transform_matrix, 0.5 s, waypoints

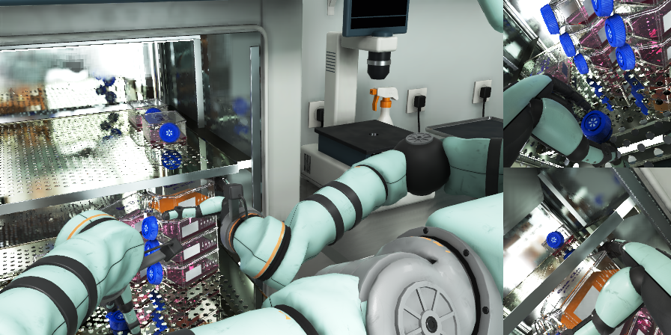R 464 262 1122, 72 69 0, 69 -72 0, 81, tips 13 -30 90, 18 110 90, 3 110 91. L 391 385 993, 9 -24 -97, -96 -27 -2, 36, tips 13 -5 105, 13 -70 105, 5 -37 62. Camera -210 462 1416, 85 -40 -34, -43 -90 -2
right matrix: -0.004 0.692 0.722 0.464 -0.001 -0.722 0.692 0.262 1.000 0.002 0.004 1.122; gripper: 0.081; thumb: 0.013 -0.030 0.090; index: 0.018 0.110 0.090; middle: 0.003 0.110 0.091
left matrix: 0.256 -0.963 0.089 0.391 -0.931 -0.270 -0.245 0.385 0.260 -0.020 -0.966 0.993; gripper: 0.036; thumb: 0.013 -0.005 0.105; index: 0.013 -0.070 0.105; middle: 0.005 -0.037 0.062

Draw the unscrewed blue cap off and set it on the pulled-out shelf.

right matrix: -0.002 0.727 0.686 0.447 0.001 -0.686 0.727 0.255 1.000 0.002 0.001 1.121
left matrix: 0.253 -0.962 0.098 0.391 -0.932 -0.270 -0.242 0.386 0.259 -0.030 -0.965 1.006; gripper: 0.030; thumb: 0.012 -0.010 0.105
